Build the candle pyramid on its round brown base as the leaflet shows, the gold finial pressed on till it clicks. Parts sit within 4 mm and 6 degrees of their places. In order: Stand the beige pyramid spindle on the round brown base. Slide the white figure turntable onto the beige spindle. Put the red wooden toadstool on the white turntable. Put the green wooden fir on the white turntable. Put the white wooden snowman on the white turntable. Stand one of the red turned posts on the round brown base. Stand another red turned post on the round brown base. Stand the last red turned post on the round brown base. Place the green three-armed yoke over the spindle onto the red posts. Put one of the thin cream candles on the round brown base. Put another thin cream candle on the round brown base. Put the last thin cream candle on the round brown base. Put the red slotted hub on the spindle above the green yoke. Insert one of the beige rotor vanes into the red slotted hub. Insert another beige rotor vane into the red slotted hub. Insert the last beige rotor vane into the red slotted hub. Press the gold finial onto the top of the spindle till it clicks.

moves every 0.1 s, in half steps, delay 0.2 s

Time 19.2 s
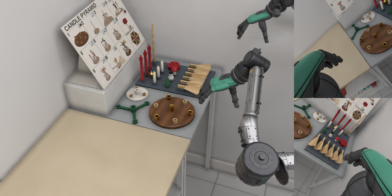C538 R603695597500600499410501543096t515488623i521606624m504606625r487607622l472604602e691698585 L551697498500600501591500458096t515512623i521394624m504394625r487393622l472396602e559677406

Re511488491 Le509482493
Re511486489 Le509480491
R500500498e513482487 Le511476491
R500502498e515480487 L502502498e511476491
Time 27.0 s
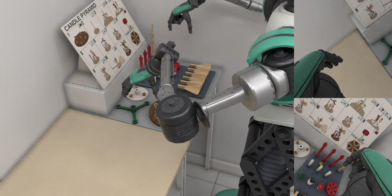C538 R525693624498600497409500541050t515501625i515588626m506543575r490540566l478539560e627670602 L481698511500600501594501465096t515512623i521394624m504394625r487393622l472396602e510646413

R458554593477556520500t500512500i500495500 L483516387e553474403
R455560601476560524500t500510500i500496500 L483516387
R457562603478562529500t500502499i500493499m500500499 L482516387500500498500
R457560599482562531500t500498500i500499500 L483516387
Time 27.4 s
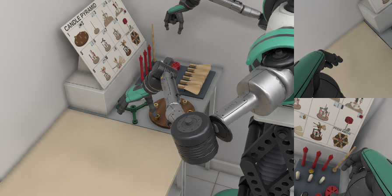C538 R517703641483597484430500571031t515514625i515577626m506543575r490540566l478539560e617677598 L478702487499600501594501465096t515512623i521394624m504394625r487393622l472396602e522641392

R460554584486554527500t500502500i500499500 L484516385
R466546564491542519500t501511499i501490499m500500499r500500499l500500499 L482516385
R472536536495526512500t500501500i499500500m501500500r500500499l501500500 L483516395
R475528512500512506500t499501500i499502500m500500501r500500501 L486512409
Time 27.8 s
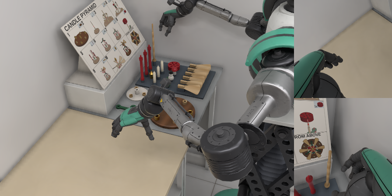C538 R507715659458589482464501593028t515516624i515574625m506543574r490540566l478539560e603680594 L474705462500600500593500464096t515512623i521394624m504394625r487393622l472396602e537635378

R484518501r500500501 L491508431
Ri500502500 L493506455
L497504480
hold
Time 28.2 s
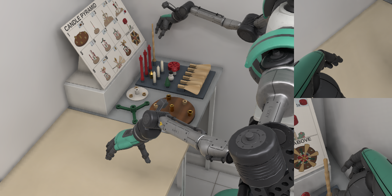C538 R502721662453587485472501596025t515519624i515574625m506543574r490540566l479539560e598680592 L471708444500600501593500464096t515512623i521394624m504394625r487393622l472396602e546631373

L500500500
hold
R500500500
R498506498
R495514492500502500500t501502500i500499500
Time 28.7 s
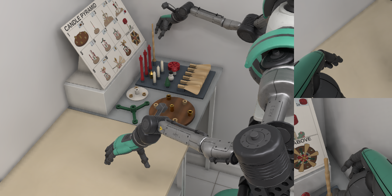C538 R502721662453587485472501596025t515519624i515574625m506543574r490540566l479539560e599680592 L471708443500600500593500465096t515512623i521394624m504394625r487393622l472396602e546631372

R487522489t501505500i500495500
R479528489t500505500
R479526491t500505500i500495500
R480520493t500501500i500499500
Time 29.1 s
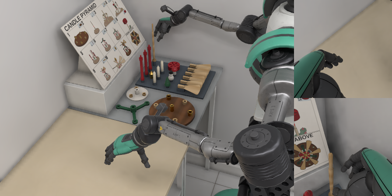C538 R499726660453587485472501596018t515524624i515570625m506543574r490540566l479539560e596680591 L471708443500600500594500465096t515512623i521394624m504394625r487393622l472396602e546631372

R486514495t500505499i500494499m500500499r500500499l500500499
R494506500t500502500i500497500m500501500r499500500l499500500
R498504500t500504500i500496500r499500500
R496504500i500497500r500500501
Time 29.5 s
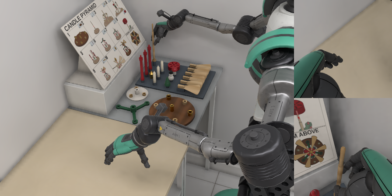C538 R497729659453587486472501596013t515527624i516566625m506543574r490540566l479539559e593680590 L471708443500600500593500465096t515512623i521394624m504394625r487393622l472396602e546631372

Rt500504500i500496500l501500500
Rt500504500i500496500
Ri500496500
Rt500504500i500495500
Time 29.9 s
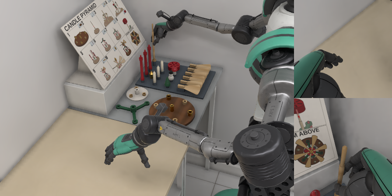C538 R496729659453587486472501596007t515532624i516562625m506544574r490540566l479539560e592680590 L471708443500600500593500465096t515512623i521394624m504394625r487393622l472396602e546631372

Rt499504500i500495500
Ri500495500
Rt500504500i501495500
Rt500501499i500498499
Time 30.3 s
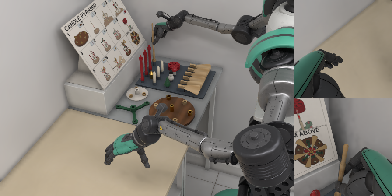C538 R496729659453587486472501596001t515535624i516558626m506544574r490540566l479539560e592680590 L471708443500600500593500465096t515512623i521394624m504394625r487393622l472396602e546631372

Rt501506498i501495498m500500499r500500498l500500499
Rt501510496i501491496m500500497r500500497l500500497
Rt501511496i502490496
Rm500500497r500500497l501500497
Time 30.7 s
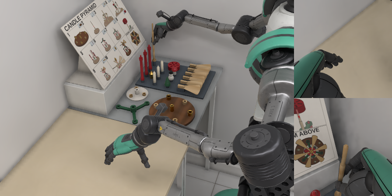C538 R496729659453587486472501596000t515536624i516556625m506544573r490540565l479539558e592680590 L471708443500600500593500465096t515512623i521394624m504394625r487393622l472396602e546631372

Rt501510497m500500497r500500497l501501498
Rm500500497l501501498
Rm500500497r500500497l500500498
hold
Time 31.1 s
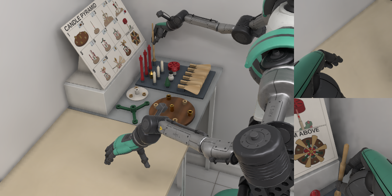C538 R496729659453587486472501596000t515536624i517556625m506544568r490540560l479540554e592680590 L471708443500600500593500465096t515512623i521394624m504394625r487393622l472396602e546631372

Rm500500497r500501497l500500498
R500488500
R500474500
R502456496m500500497r500501498l500501498
R503440490
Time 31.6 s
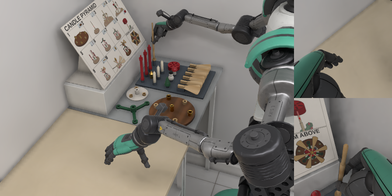C538 R496727659453587486473501596000t515536624i517556625m506544566r490541558l479540553e593680590 L471708443500600500593500465096t515512623i521394624m504394625r487393622l472396602e546631372

R506438466
R510448437t502510497m500501498r499501499l500501499
R514456409
R517452391e548530477
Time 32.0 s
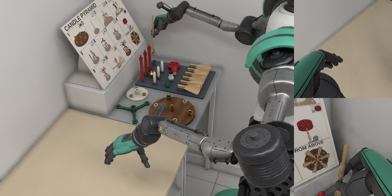C538 R498713650453587486473500596000t515536624i517556625m506545563r490542556l478542551e598683589 L471708443500600500593500465096t515512623i521394624m504394625r487393622l472396602e546631372

R520452383
R522456381
R520468377
R520480375
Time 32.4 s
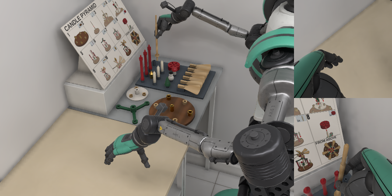C538 R502704628452587487474500596000t516536624i517556625m506546562r490542556l478542551e608689583 L471708443500600500593500465096t515512623i521394624m504394625r487393622l472396602e546630373

R520494373
R521506371e525524458
R522520373
R522532375
